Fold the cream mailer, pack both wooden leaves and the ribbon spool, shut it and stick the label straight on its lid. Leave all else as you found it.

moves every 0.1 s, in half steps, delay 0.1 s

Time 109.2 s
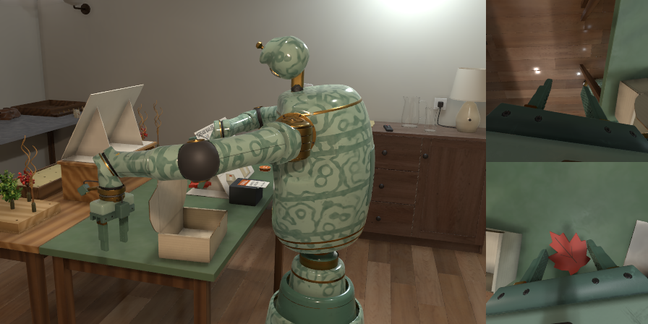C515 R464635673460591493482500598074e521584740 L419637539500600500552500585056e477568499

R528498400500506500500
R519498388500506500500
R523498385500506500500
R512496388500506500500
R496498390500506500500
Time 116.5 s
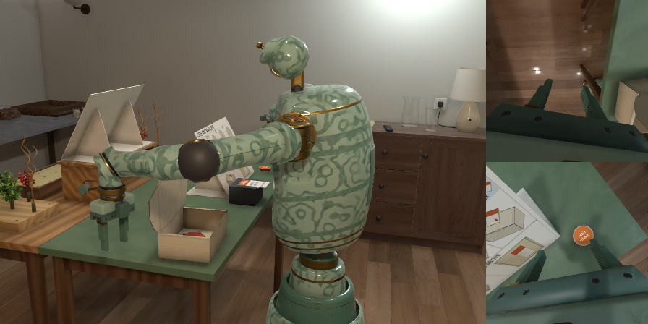C515 R528639815469592526567501574085e586567745 L419637540500600500552500585056e477568499

R504558524e452512513
R498542503503500499500e474508505
Re491504499
hold
hold
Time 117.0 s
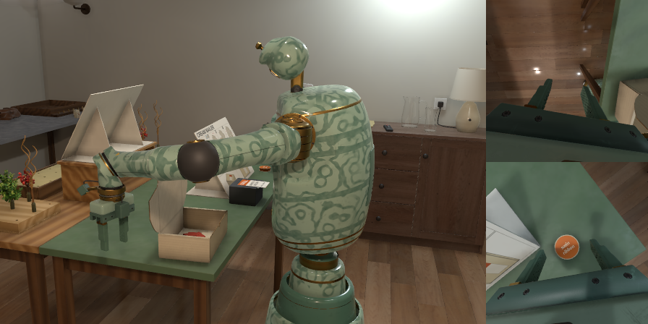C515 R531650824470591527567500574085e575570749 L419637540500600500552500585056e477568499

hold
hold
hold
R495520501
R491540504
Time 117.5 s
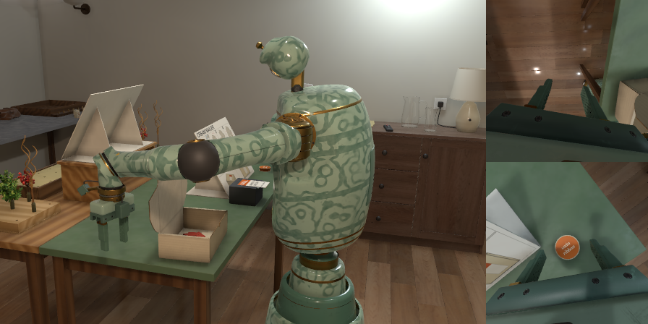C515 R531650824470591527567500574085e573571749 L419637540500600500552500585056e477568499

R493544503
R497536501
R500524500
R503514499
R502506501
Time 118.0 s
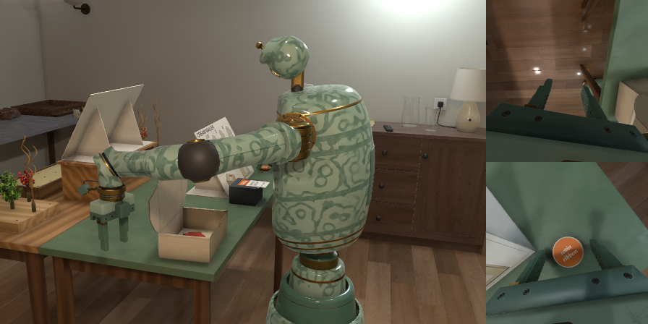C515 R530660824470591527567500574085e566573750 L419637540500600500552500585056e477568499

R500502500
hold
hold
R501500498500500500460
R501500498500500500460
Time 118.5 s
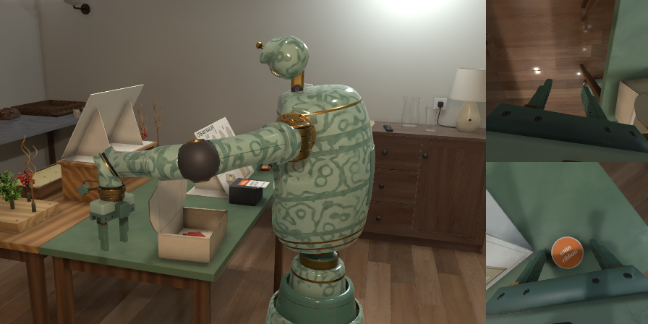C515 R530661824470591527567500574083e565574750 L419637540500600500552500585056e477568499

R500498500500500500474
hold
hold
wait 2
R503492499
R503480499
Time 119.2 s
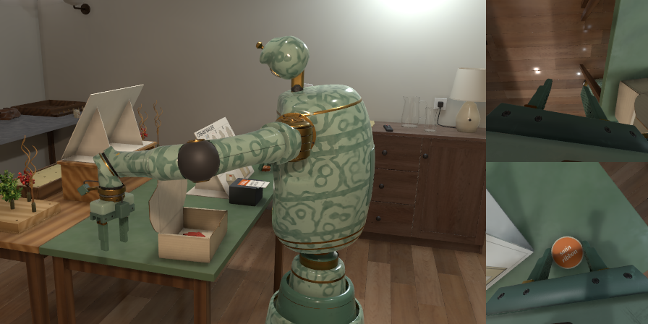C515 R530660824470592527567500574056e566573750 L419637540500600500552500585056e477568499

R501452498
R498424499e551476493 Le501500498
R500404500
R500402500
R500438500
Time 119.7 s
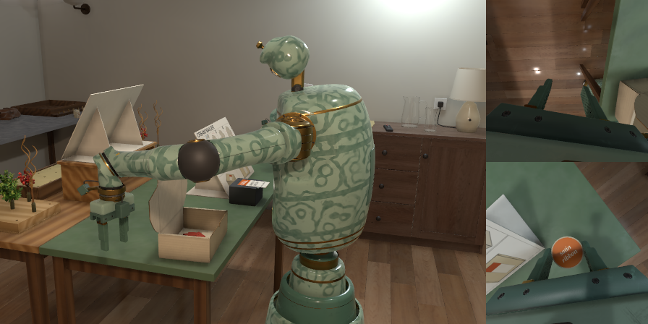C515 R530642824470591527567500574056e576569749 L419637539500600500552500585056e477568499

R500480500
hold
R500500500
hold
B495505500
B487513500
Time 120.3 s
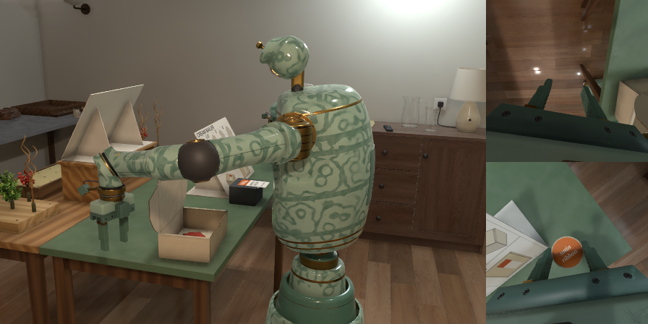C515 R530637824470591527567500574056e579567748 L419637540500600500552500585056e477568499

B480521500
B474527500
B469531499
B468532499
B469531499
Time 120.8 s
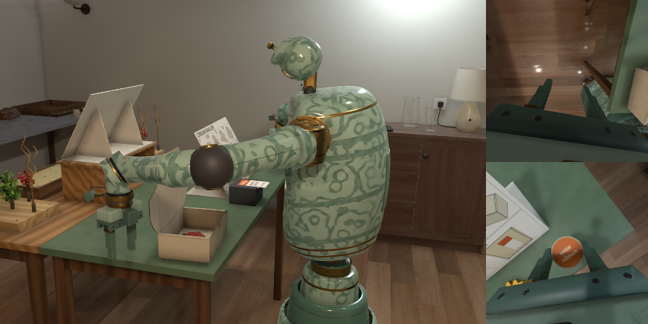C515 R539637810470591527567500574056e588567733 L428637525500600500552500585056e486568485

B472528500
B479522500
B486515500
hold
hold
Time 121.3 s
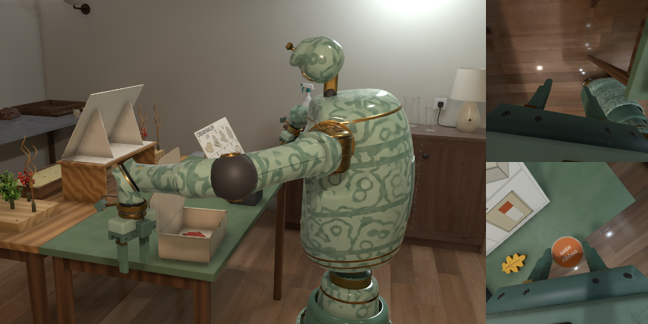C515 R550637794470591527567500574056e599567718 L438637509500600500552500585056e496568469

hold
hold
hold
hold
hold
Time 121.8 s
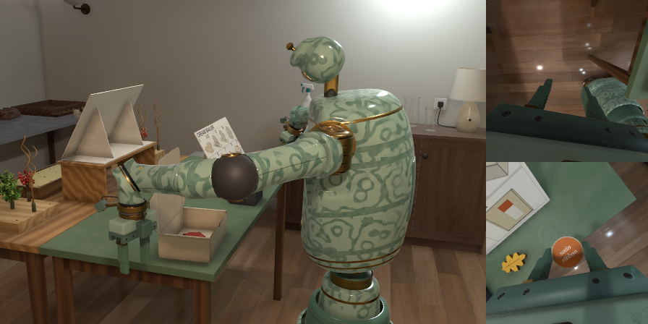C515 R550637794470591527567500574056e599567717 L438637509500600500552500585056e497568469

R479500450500496500500
R457498397500492500500
R448496377500490500500
R447498379497488501500
R446500381497488501500e527486486
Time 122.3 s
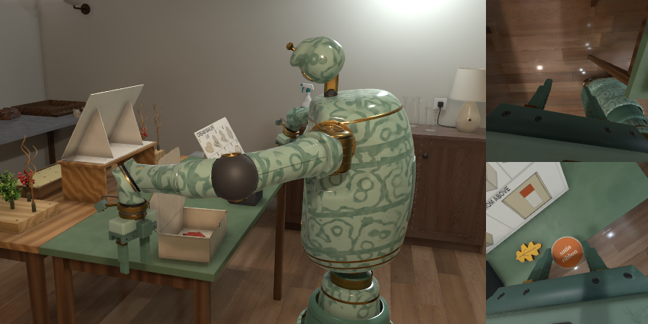C515 R541637773469591526563499578056e609562713 L438637509500600500552500585056e497568469

R446498381497488501500e517494492
R447498379499488502500e504496498
R447500379499490502500e497496501
R447498379497490501500e484502507
R446498381498488499500e476506513
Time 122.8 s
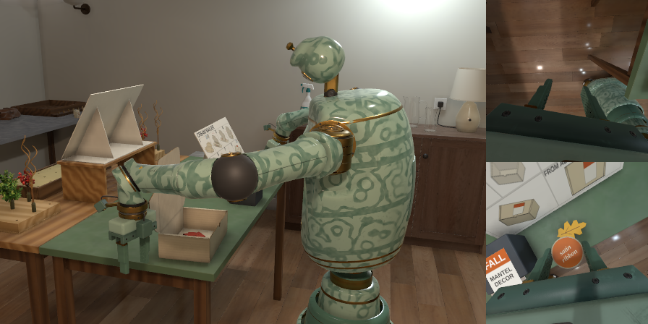C515 R528637743466591523555500584056e611560712 L438637510500600500552500585056e497568469

R446498381500488500500e464512518
R447500379500490500500
R446500381498490499500
R446498381497488501500
R444498384499488502500
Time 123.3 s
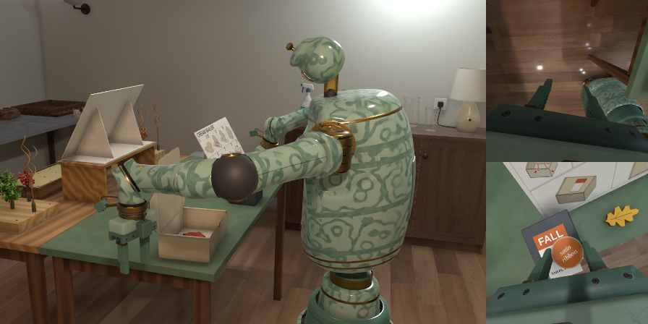C515 R512636707464591518545500589056e595566718 L438637510500600500552500585056e497568469

R440498387500490500500
R437498384500490500500
R438498383499488502500e369538493
R447496379499488502500
R455496377500490500500
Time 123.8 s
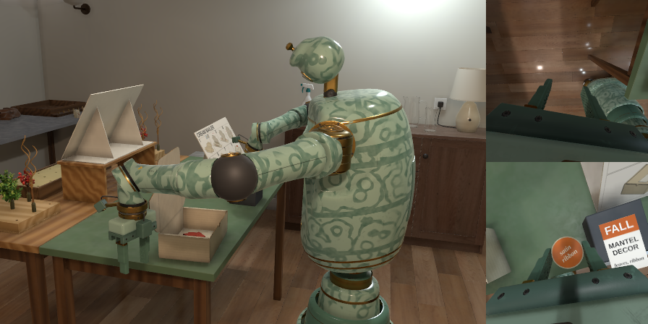C515 R497636677462591515536500593056e568575720 L438637510500600500552500585056e497568469

R458498376500490500500
R455498377499490502500
R453496378499488502500
R452496379499488502500
R449498380497490501500
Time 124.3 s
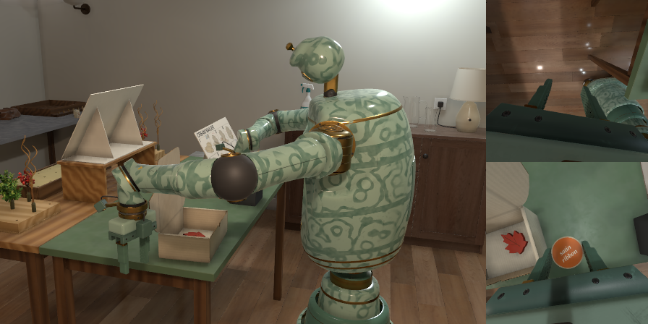C515 R483635640461591511526500597056e526583700 L438637510500600500552500585056e497568469

R449498380497490501500
R449496380
R453496389499498502500
R472498431
hold
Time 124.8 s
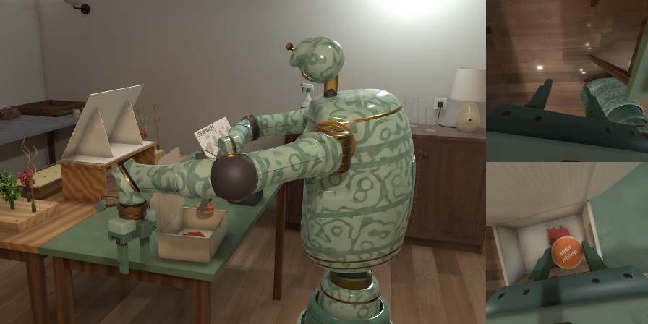C515 R469635609461591509521500598056e507583674 L438637509500600500552500585056e497568469

hold
hold
hold
hold
hold
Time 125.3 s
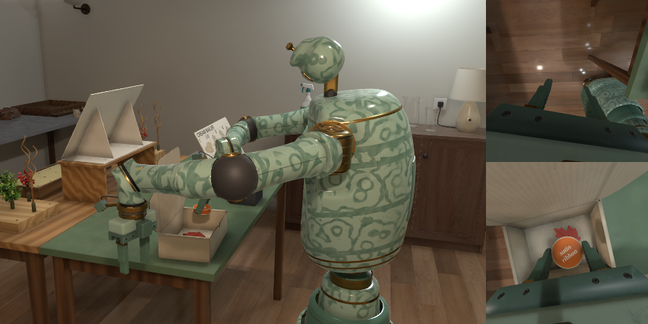C515 R469635608460591508521501598056e507584674 L438637509500600500552500585056e497568469

hold
R471518506501498498500
R447540510
R463552508
R489554503501498503500
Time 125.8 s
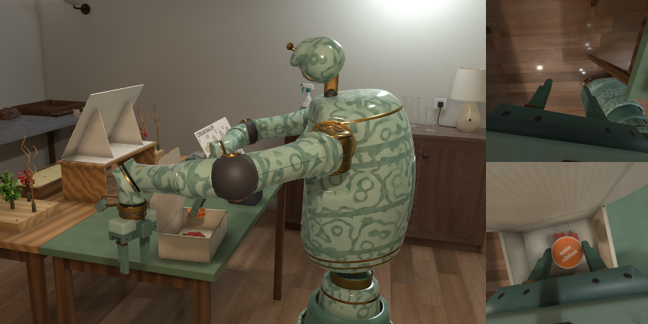C515 R463640609461592508520500598056e507587673 L438637509500600500552500585056e497568469

R502550501
R503542499
R502538501
R502536501
R503528499
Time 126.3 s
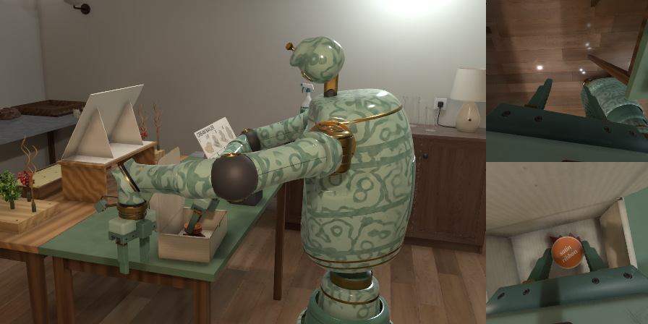C515 R461653610460591508519500598056e510595672 L438637510500600500552500585056e497568469

R500516500499500502511
hold
R502500501500500500500
hold
hold
hold
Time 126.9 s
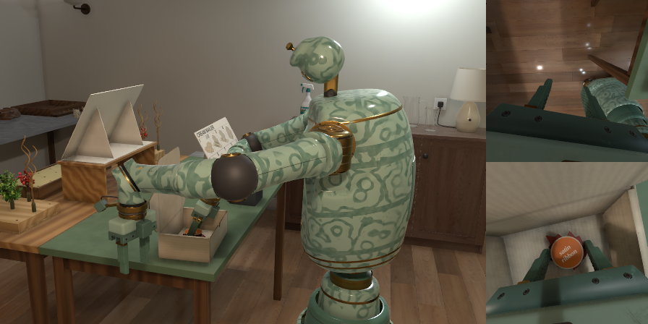C515 R461657610460591508520500598067e511598671 L438637509500600500552500585056e497568469

R500496500
R500486500
R501472498
R502458501
R500444500
R500428500
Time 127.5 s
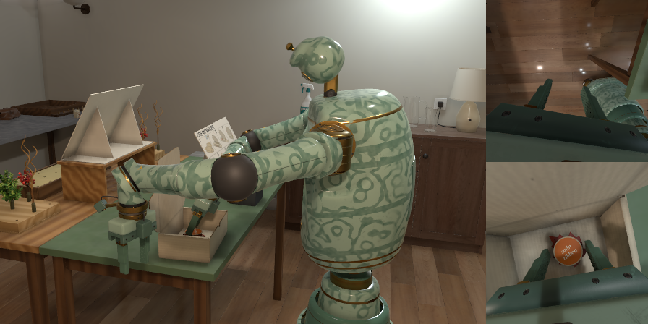C515 R461650610460591508519500598067e509593672 L438637510500600500552500585056e497568469

R500420500
R500448500
R500482500
hold
hold
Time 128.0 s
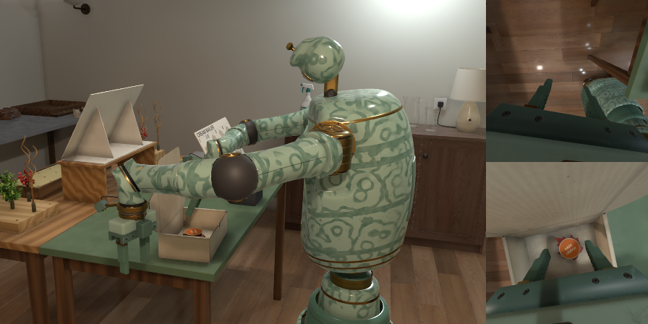C515 R461637610460591508519500598067e507586673 L438637509500600500552500585056e497568469

R523490551500490496517
R544482604502480489500
R552480623503476488500
R551480620503476488500
R552480618503476488500
